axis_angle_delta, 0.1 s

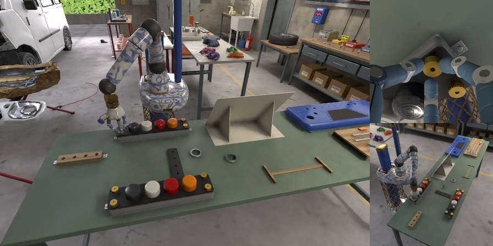R 415 -236 76, -2 5 -100, -93 -36 1, 22, tips 0 -19 146, 16 10 147, -17 9 146. Base. Camera 1300 -69 700, -81 16 -57, 19 98 1

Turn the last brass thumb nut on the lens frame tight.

position: 0.0 0.0 -0.1; rotation: 0.02 -0.05 1.00 28.0; gripper: 2.6; thumb: 0.0 -0.3 0.0; index: 0.1 0.0 0.0; middle: -0.2 0.1 0.0
